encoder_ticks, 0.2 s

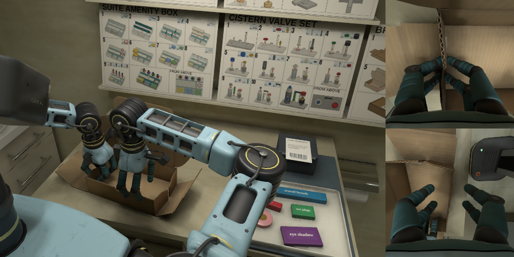R joints 90 21 -84 100 -92 95 82, 435 -15 97, 5 0 -100, -100 5 -5, 52, tips 19 -35 131, 19 34 131, -19 34 131, -19 -34 131. L joints 107 31 -121 91 -78 64 -46, 525 137 17, 9 -4 -100, -17 -98 2, 0, tips 19 0 129, 19 -14 129, -19 -21 128, -19 -5 127. Torso joints 652. Base. Camera -146 -289 690, 82 18 -55, 24 -97 2
3077,2285,1092,3183,1005,3132,2978,52,19,-35,131,19,34,131,-19,34,131,-19,-34,131,3270,2405,673,3086,1166,2776,1528,0,19,0,129,19,-14,129,-19,-21,128,-19,-5,127,652,0,0,2048

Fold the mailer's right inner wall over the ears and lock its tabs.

3098,2364,1105,3253,997,3138,2753,58,19,-37,131,19,36,131,-19,36,131,-19,-37,131,3260,2406,670,3083,1164,2765,1527,0,19,-4,127,19,-6,126,-19,-18,129,-19,-10,125,651,0,0,2048
